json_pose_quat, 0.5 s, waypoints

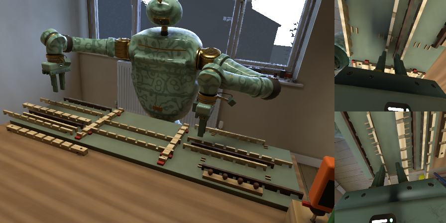R 480 -359 904, 0 0 -100, 100 0 0, 30. L 470 308 855, 0 -1 -100, 100 0 0, 22. Base. Camera 1196 416 1231, -87 -30 -39, -36 93 8
{"right": {"position": [0.480, -0.359, 0.904], "rotation": [0.001, -0.708, -0.707, -0.001], "gripper": 0.030}, "left": {"position": [0.470, 0.308, 0.855], "rotation": [0.003, 0.708, 0.706, 0.000], "gripper": 0.022}, "base": [0.000, 0.000, 0.000]}

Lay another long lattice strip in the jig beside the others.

{"right": {"rotation": [0.001, -0.707, -0.707, -0.001]}, "left": {"position": [0.458, 0.436, 0.846], "rotation": [0.001, 0.708, 0.707, 0.001]}}
